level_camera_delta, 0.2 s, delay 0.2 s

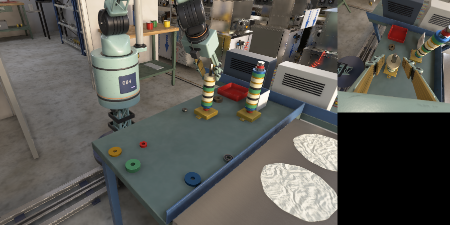R 201 379 985, 35 82 45, 79 0 -62, 69. Camera 609, 1 52 85, 100 -2 0

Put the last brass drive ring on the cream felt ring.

R436503438501498500500
